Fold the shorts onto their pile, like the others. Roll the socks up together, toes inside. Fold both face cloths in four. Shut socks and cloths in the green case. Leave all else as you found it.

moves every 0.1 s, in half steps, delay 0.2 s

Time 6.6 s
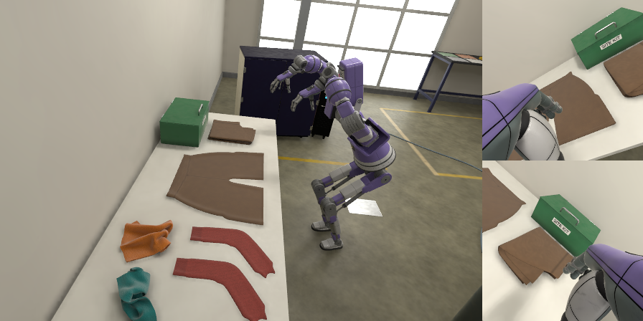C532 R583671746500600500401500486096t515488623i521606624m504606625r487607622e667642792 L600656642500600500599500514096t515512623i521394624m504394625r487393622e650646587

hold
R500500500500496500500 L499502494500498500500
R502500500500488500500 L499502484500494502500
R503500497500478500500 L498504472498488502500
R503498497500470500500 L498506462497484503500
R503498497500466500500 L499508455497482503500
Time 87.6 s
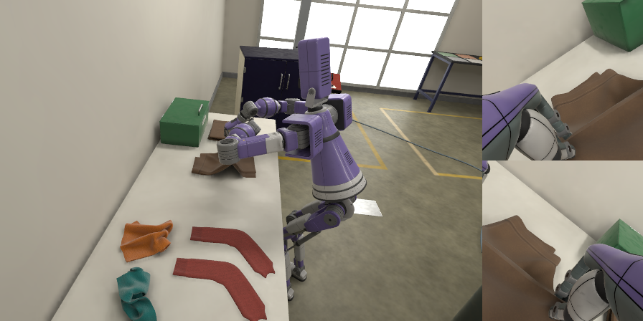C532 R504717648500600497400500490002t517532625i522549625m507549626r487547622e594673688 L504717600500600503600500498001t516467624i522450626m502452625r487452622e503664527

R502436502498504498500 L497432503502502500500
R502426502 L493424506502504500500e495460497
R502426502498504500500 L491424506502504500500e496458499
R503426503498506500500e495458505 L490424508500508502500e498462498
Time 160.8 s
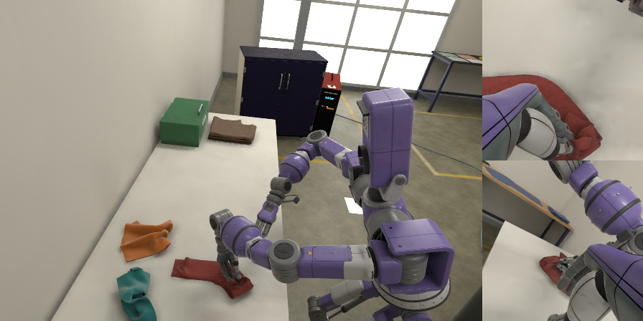C532 R544724468484594470456466417036t515521624i521572625m504572625r487572622e605661557 L520735426545551426526414457000t515461625i522449626m507449626r488453622e550673397

hold
hold
hold
L500500500500500502500t505465482i497519491m498510494r500499500
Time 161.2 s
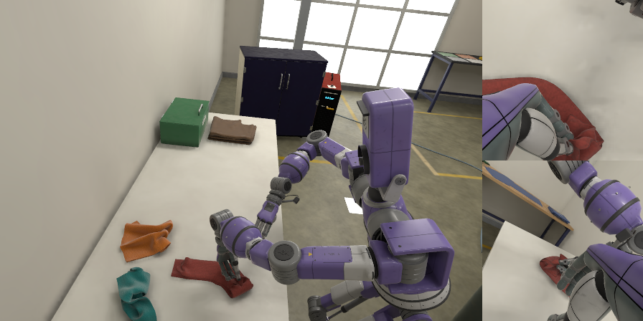C532 R544724468484594470456466417036t515521624i521572625m504572625r487572622e605662557 L519736427544553428527415455000t515461625i522449626m507449626r488453622e549673396

L498498500t503482492i499505497m498501497r499492500
L498496502502500502500t501503498i499492499m498490499r500486500e497490497
L498494502t501512500i499487500m500488500r500484500
L498496500502500502500t501515500i499487499m500487500
L500498500502500502500t500510501m500494501
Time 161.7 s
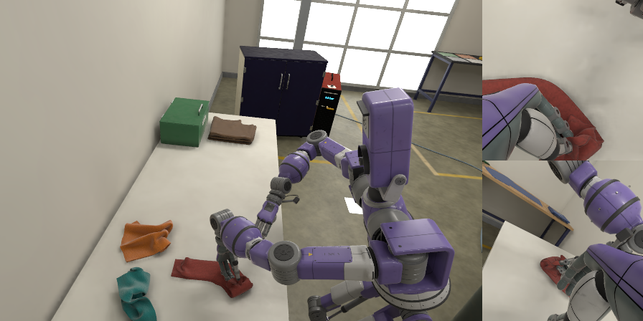C532 R544724468484594470456466417036t515521624i521572625m504572625r487572622e605661557 L519735427544554428528416454000t514459624i522445626m504445625r487445622e549672396

L500498500502500502500t500503500i500498499
L500498502i500501500
L500498502t500499500m500501500
hold
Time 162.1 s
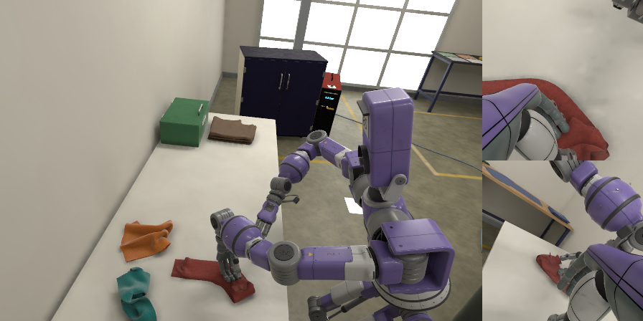C532 R544724468484594470456466417036t515521624i521572625m504572625r487572622e605661556 L519735427543556429529417453025t515473624i521433625m504434626r487434622e549672394

hold
hold
L492494512505500503500t500506500i500494500m500494499r500493500
L486486521509500504500t500512500i500488500m500488500r500489500
L483476528514500509500t500516500i500484500m500484500r501488500
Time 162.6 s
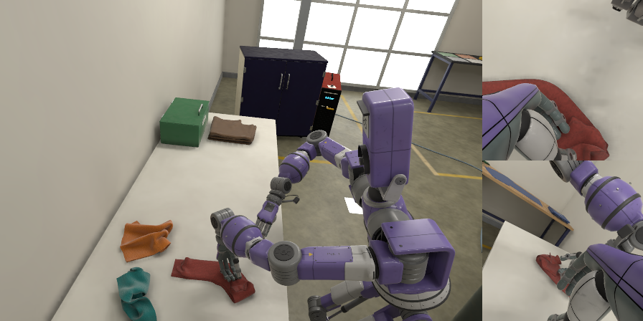C532 R544724468484594470456466417036t515521624i521572625m504572625r487572622e605661556 L519734428543556429529417452023t515472624i521435625m504435626r487434622e549671394

L483470526521500512500t500517500i500483500m500483500r500486500
L488464513526500515500t500517500i500483500m500483500r500484500
L498464500528500517500t500517500i500484500m500483500r500482500
L505464493528498517500i500489500r500486499
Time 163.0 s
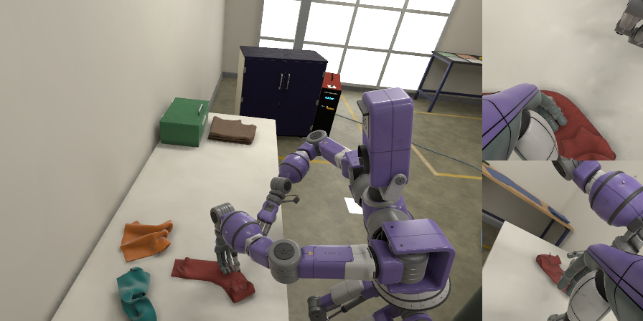C532 R544724468484594470456466417036t515521624i521572625m504572625r487572622e605661556 L515730433539565435534424444056t515488624i521417625m504418625r488420622e548669393

L506468491528498515500
L506472489528500515500r500497500
L508478488528500517500
L509486486528500517500
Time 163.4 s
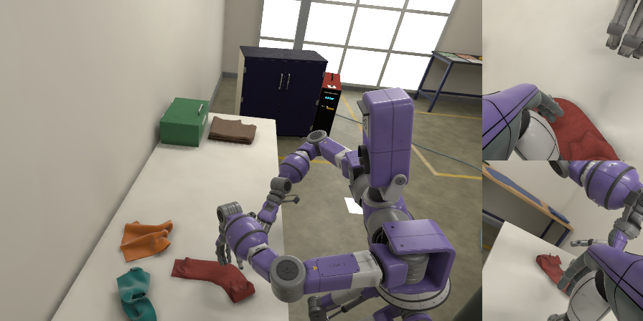C532 R544724468484594470456466417036t515521624i521572625m504572625r487572622e605661556 L515723433530581450542441431090t515505624i521401625m504401625r487401621e548668377

L509494484528500517500e525510425
L512498479528500515500
L515498474528500515500
L518500470528500515500
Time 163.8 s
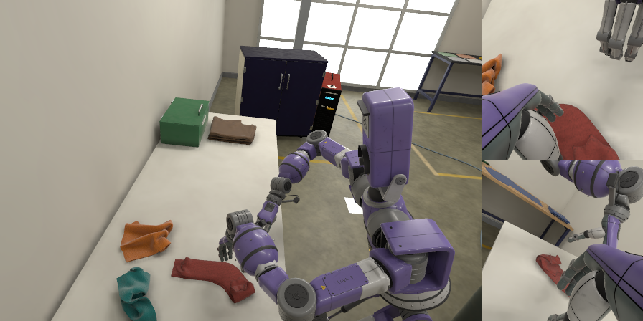C532 R544724468484594470456466417036t515521624i521572625m504572625r487572622e605661556 L517721431519592467548462421090t515506624i521401625m504401625r488400622e552670362

L519500465528500517500
L521500465526500515500
L520500469521500512500
L515500476516500509500
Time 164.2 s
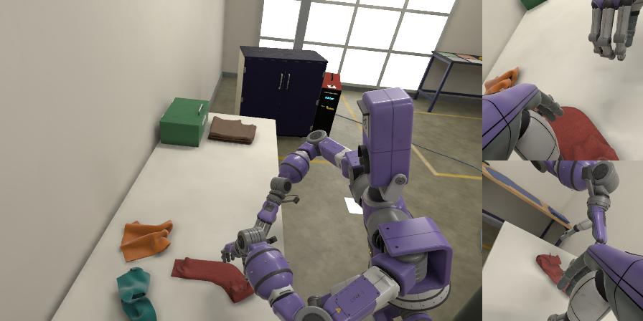C532 R544724468484594470456466417036t515521624i521572625m504572625r487572622e605661556 L520721426508599487551484415090t515506624i521401625m504401625r488400622e561674345

L510500481511500506500
L504500491507500503500
L502500498
hold
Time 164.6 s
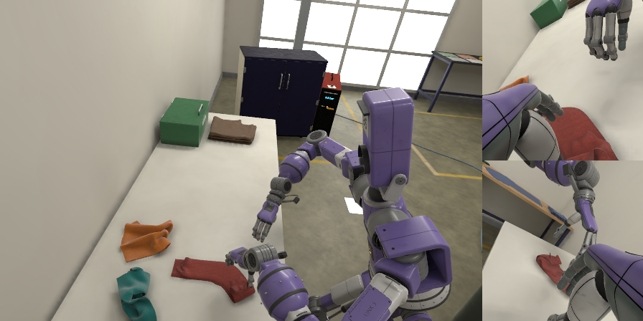C532 R544724468484594470456466417036t515521624i521572625m504572625r487572622e605661556 L523720421500600499552499414090t515506624i521401625m504401625r488400622e570675335

hold
L503502493t500495500i500506500m500505500r500505500
L507504486t500489500i500512500m500511500r500510500
L512506481502500502500t500489500i500512500m500512500r500511500
L515508476t500489500i500512500m500512500r500511500
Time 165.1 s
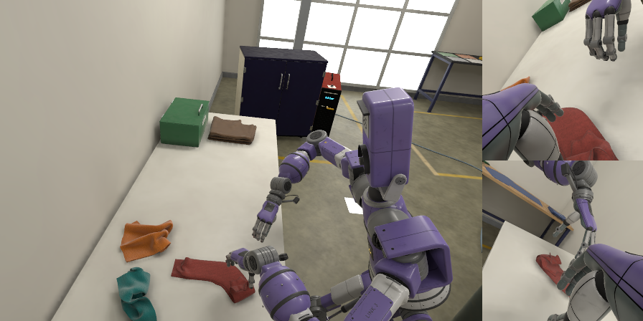C532 R544724468484594470456466417036t515521624i521572625m504572625r487572622e605661556 L523720420500600500552500414087t515504625i521402625m504402625r488401622e571675334

L517510474502500502500t500489500i500512500m500512500r500511500
L515512474502500502500t500490500i500506500m500511500r500511500
L515514476502500502500t500492500i500505500m500505500r500505500
L516518478504500501500t500498500i500503500m500503500r500504500
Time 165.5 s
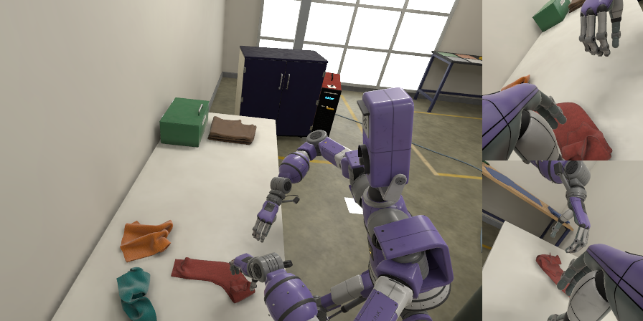C532 R544724468484594470456466417036t515521624i521572625m504572625r487572622e605661556 L526722416499600502552502414056t515489625i521419625m504418625r488416622e576675330

L512522481505500503500t500502500i500501500m500501500
L509524486t500494499i500504499m500503499
L507528492502500502500t500498500i500501500m500501500
L502530498504500501500t500494499i500503500m500501500
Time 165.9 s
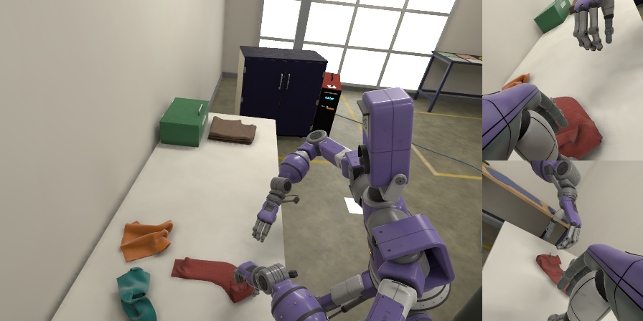C532 R544724468484594470456466417036t515521624i521572625m504572625r487572622e605661556 L529726411497600504552505415045t515484625i521424625m504424625r488423622e581675325

L498530502t500501500i500499500m500499500
L495530507502500502500i500499500m500499500
L492528510e494510509
L492526512e490510510
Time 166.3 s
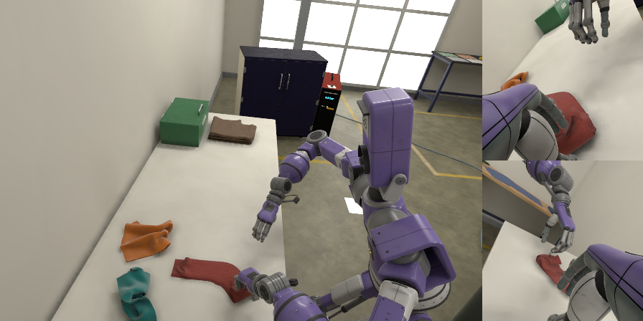C532 R544724468484594470456466417036t515521624i521572625m504572625r487572622e605661556 L530732411496600507552507415038t515479624i521426625m504426625r488424622e584677325

L493522514e488512513
L493518514
L492512512
L494510509
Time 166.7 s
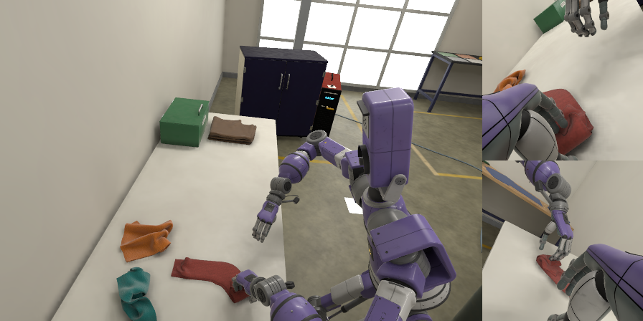C532 R544724468484594470456466417036t515521624i521572625m504572625r487572622e605662556 L528737413496600507551508415041t515481624i521425625m504425625r488424622e582680327

hold
hold
hold
L500502500
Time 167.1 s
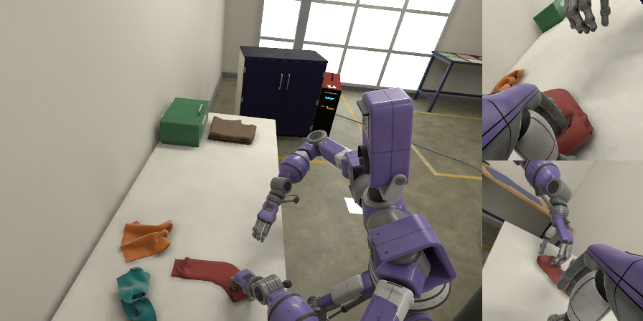C532 R544724468484594470456466417036t515521624i521572625m504572625r487572622e605661557 L527739415496600507551508415041t515481624i521425625m504425625r488424622e580681329

L500504500
L500506502
L500506502
L500506500
Li500499500
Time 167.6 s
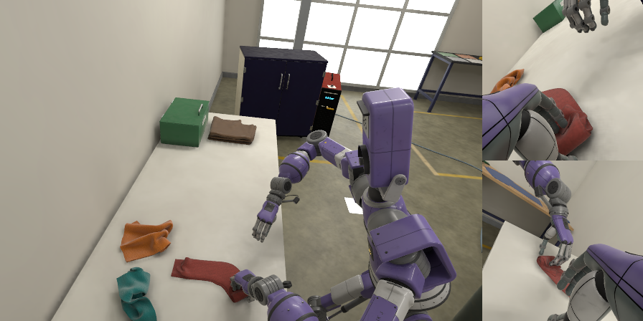C532 R544724468484594470456466417036t515521624i521572625m504572625r487572622e605661557 L527740415496600507551508415041t515481624i521425625m504425625r488424622e580682329

L500506500
Li500498501
hold
L500506500m500499501
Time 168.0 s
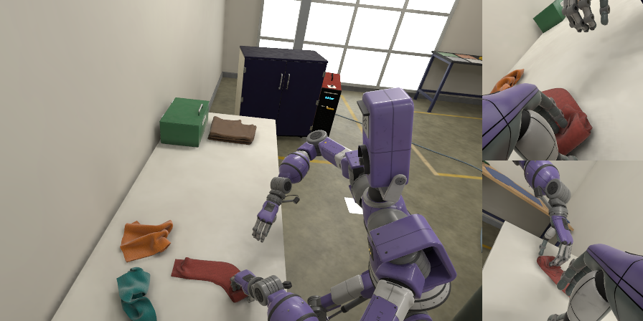C532 R544724468484594470456466417036t515521624i521572625m504572625r487572622e605661557 L527740415495600508551509415041t515481624i521425625m504425625r488424622e581682329

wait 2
Lm500498501
hold
L500506500t500495500i500506500m500505500r500505500
L498506502
L497506503i500507500m500505500r500506500
L498506502t500496500i500507500m500505500r500506500
L498506502i500507499m500505500r500506500
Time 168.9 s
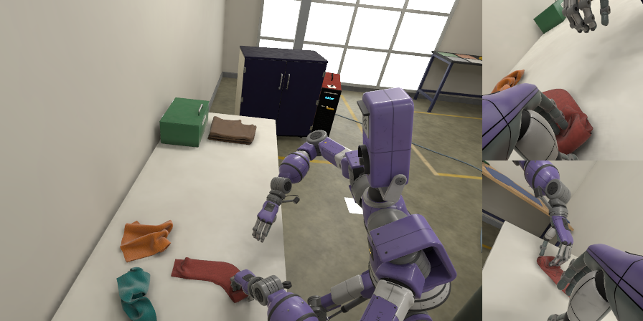C532 R544724468484594470456466417036t515521624i521572625m504572625r487572622e605661557 L527740416495600508551509415034t515478624i521429626m504428625r488428622e580682329

L498506502t500496500i500507499m500505500r500506500
L498508502t500496500i500507500m500505500r500506500
L498506502t500496500i500505500m500504500r500506500
L498506502t500496500i500506500m500504500r500506500
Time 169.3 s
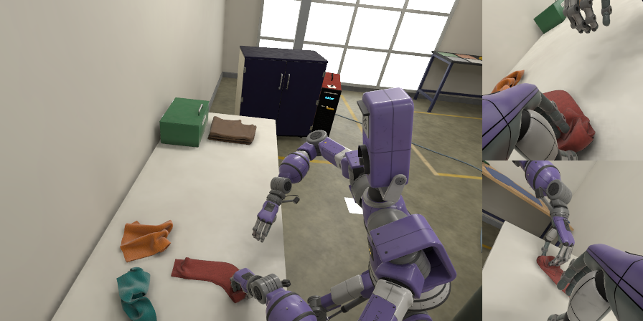C532 R544724468484594470456466417036t515521624i521572625m504572625r487572622e605661557 L526740417495600508551509415024t515474624i521435625m504435625r488435622e580682330

L498508502t500495500i500507499m500504500r500506499
L498508502t500495500m500504501r500506499
L498508500t500494500i500507500m500504501r500506500
L498508500t500494500i500501500m500505500r500505500
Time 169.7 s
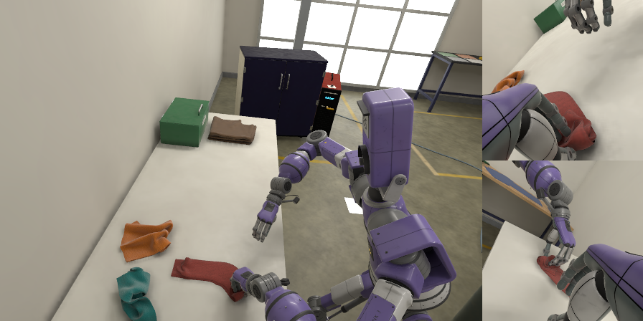C532 R544724468484594470456466417036t515521624i521572625m504572625r487572622e605661557 L525740418495600508551509415015t515470625i521441626m504440625r488442622e579683331

L498508502t500493499m500506499r500505500
Lt500496499m500506500r500506500
Lm500505500
L500506498
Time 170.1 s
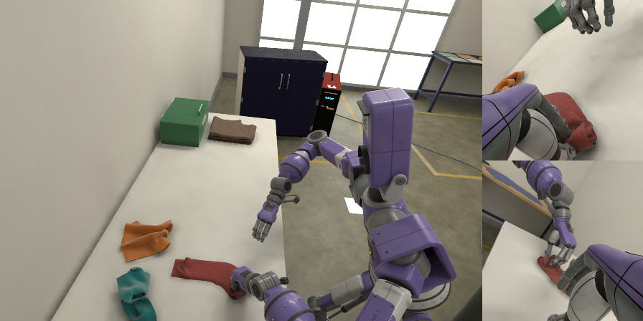C532 R544724468484594470456466417036t515521624i521572625m504572625r487572622e605661556 L525739419495600508551509415008t515467625i521443626m504445625r487449622e578683332

Lt501482494i500508497m500504497r500499499
Lt503469488i499515494m501507496
L502508498t504461481i498520491m501510494
hold
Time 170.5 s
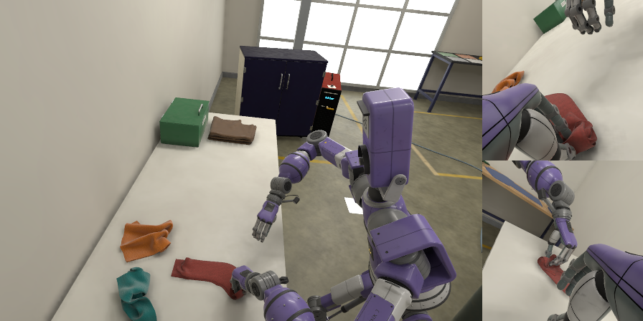C532 R544724468484594470456466417036t515521624i521572625m504572625r487572622e605661557 L525739419495600508551509415005t515466625i521444625m504448626r487452622e578683332

Lr500501500
Lm501511495
Lt504462481
Lr500501500
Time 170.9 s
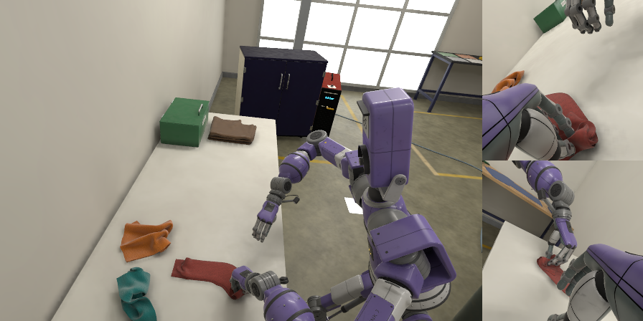C532 R544724468484594470456466417036t515521624i521572625m504572625r487572622e605661557 L525740419495600508552509415002t517464625i526447625m504447625r487451622e578683332

L500504500498500498500m501512494
L500496500491500494500i493518491
L498486502483500489500
L497476505479500488500i494519491
L495472507477500487500i496520491
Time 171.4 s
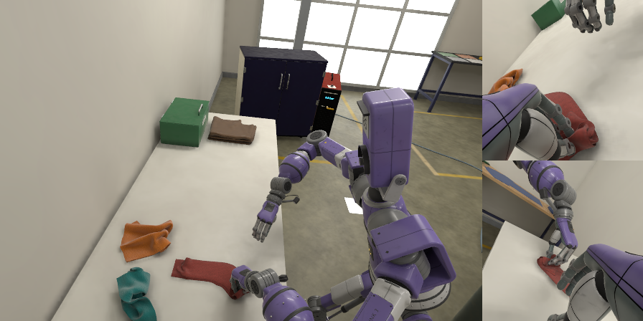C532 R544724468484594470456466417036t515521624i521572625m504572625r487572622e605661557 L525739419498600503552504415002t516463625i524446625m505447626r487452622e577683333

L496472509474500485500
L496476509474500485500i498521490
L493480508472500485500t504464481
L496484509472500485500
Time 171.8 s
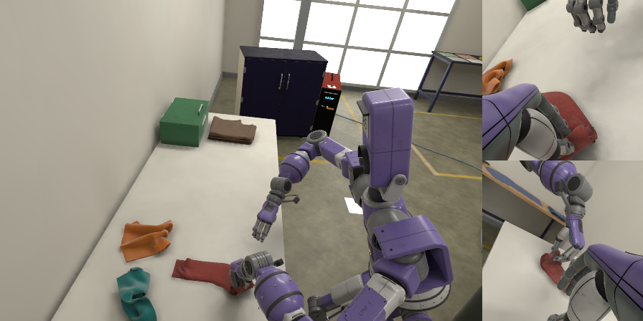C532 R544724468484594470456466417036t515521624i521572625m504572625r487572622e605661557 L524733419508599487551485416001t516462625i521445625m505447626r487452622e569680339

L494486511473498487500
L494488511473498487500
L494488511473500487500
L494492511473500487500
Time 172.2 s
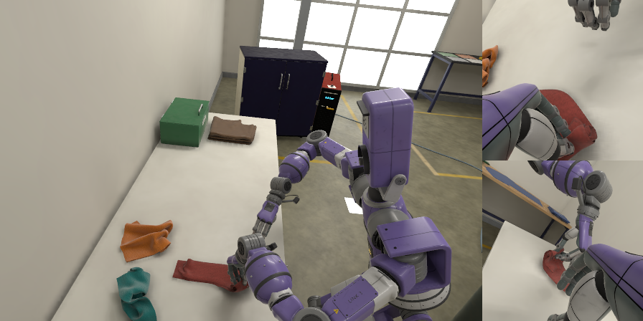C532 R544724468484594470456466417036t515521624i521572625m504572625r487572622e605661557 L524730421518593468549464421001t516462624i521445625m505447626r487452622e560676348

L492492512473500489500
L492496512473500489500
L493498514473498487500
L491500516473498487500
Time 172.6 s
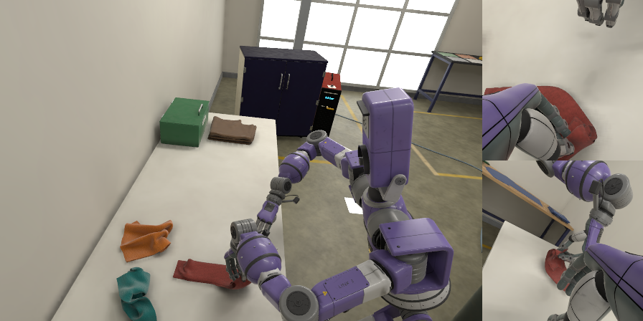C532 R544724468484594470456466417036t515521624i521572625m504572625r487572622e605661557 L522728422526583451545445430001t516462624i521445625m505447626r487452622e553673360

L490504519473498489500
L490506519474498491500
L488508521473498489500
L487510523473500489500
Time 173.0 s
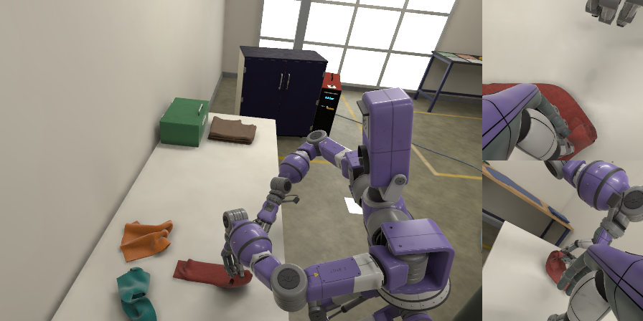C532 R544724468484594470456466417036t515521624i521572625m504572625r487572622e605661557 L521728425534570437541429443001t516462624i521446625m505447626r487452622e549671375

L487512525474500491500
L487516523474498491500
L486520521480498494500
L489522517485498495500
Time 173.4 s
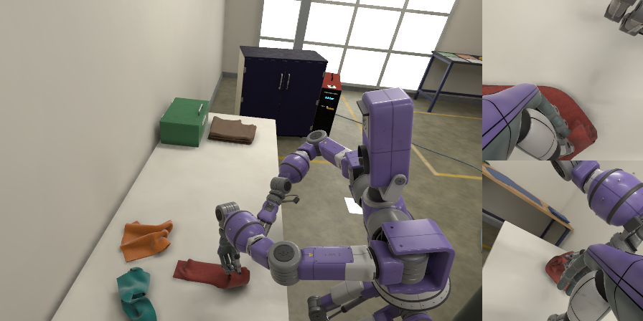C532 R544724468484594470456466417036t515521624i521572625m504572625r487572622e605661557 L518729429539554425535416458001t516462624i521446625m505447626r487452622e548670393

L492518512489500496500
L497512507494500499500
hold
hold
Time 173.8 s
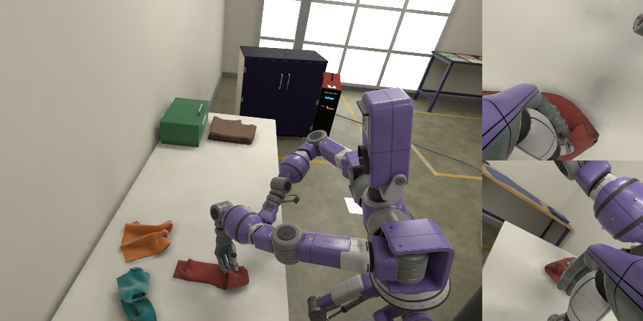C532 R544724468484594470456466417036t515521624i521572625m504572625r487572622e605661557 L517733432542544421532411468001t516462624i521446625m505447626r487452622e553671412

L498500500
hold
hold
hold
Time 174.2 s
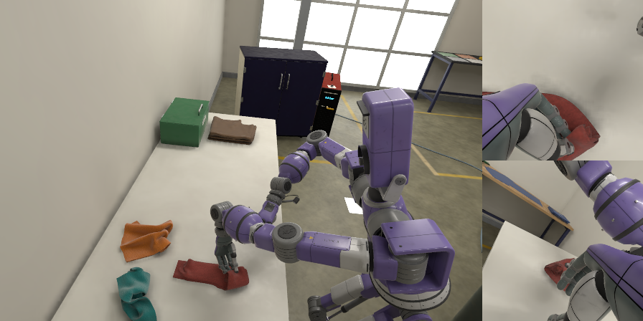C532 R544724468484594470456466417036t515521624i521572625m504572625r487572622e605661556 L516733432542544420532411468001t516462624i521446625m505447626r487452622e553671413

L500502500502500502500
L498504502507502503500
L497506505511502506500
L497506505516502507500
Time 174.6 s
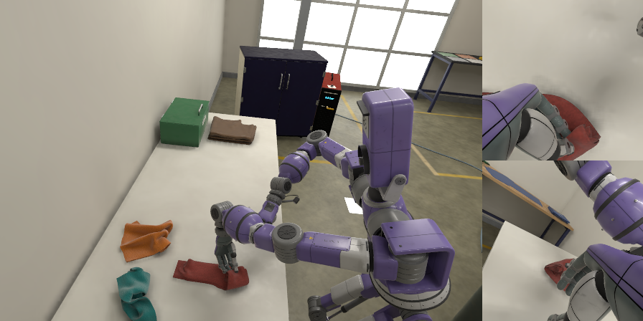C532 R544724468484594470456466417036t515521624i521572625m504572625r487572622e605661557 L516733433542545421533412467001t516462624i521446625m505447626r487452622e553671413

L497506505516500507500
L497506505513500505500
L499506504509500504500e494496481
L498504502507500503500
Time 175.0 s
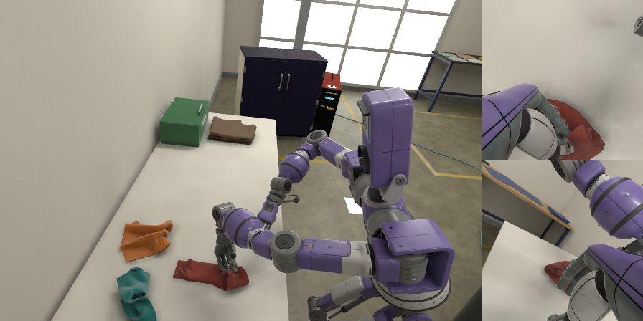C532 R544724468484594470456466417036t515521624i521572625m504572625r487572622e605661557 L515735434538555426537417458001t516462624i521446625m505447626r487452622e551672405

L498500500504500501500
L500500500
hold
hold
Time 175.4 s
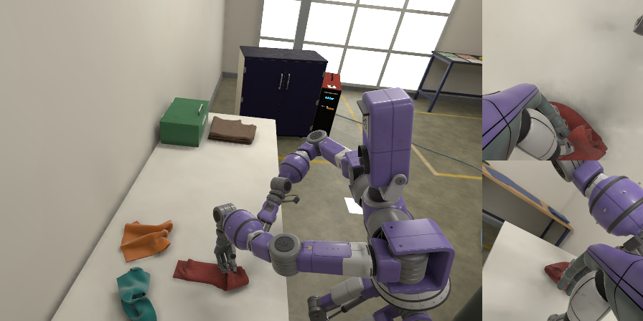C532 R544724468484594470456466417036t515521624i521572625m504572625r487572622e605661556 L515736434537559428538420454001t516462624i521446625m505447626r487452622e550671402

Lt503468484i499518492m499510495r500499500
L498498502502502502500t501484492i500506496m499500497r500492501
L498496502505502503500t500503499i501493500m499490500r500487500
L498496502505500505500t500511500i502489500m501487500r500483501
L498496502505500503500t500513501i501489500m500489500r500489499
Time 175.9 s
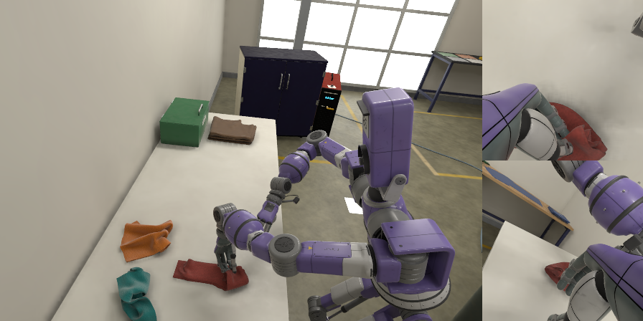C532 R544724468484594470456466417036t515521624i521572625m504572625r487572622e605661556 L515736435536560428538420453002t515462624i520444625m504445625r487447622e550671401

L498496502505500503500i500494500m500494500r500494500
L498496502504500501500t500503500m500499500
L498498500504500501500i500501500
Lt500499500
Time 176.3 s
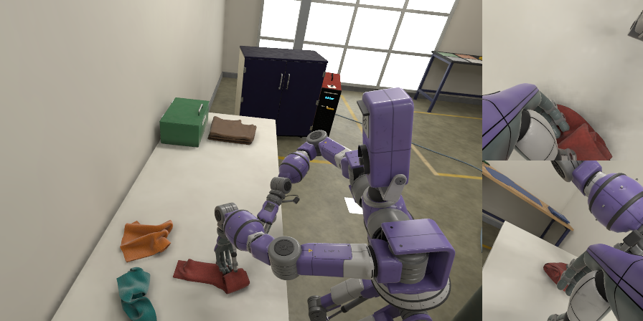C532 R544724468484594470456466417036t515521624i521572625m504572625r487572622e605661556 L515735435534563430540423450026t515474624i521433625m504433625r487434622e549671398

L500500500
hold
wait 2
L496492509505502503500t500503500i500497500m500497500r500497500
L490484519512502508500t500509500i500491500m500491500r500491500
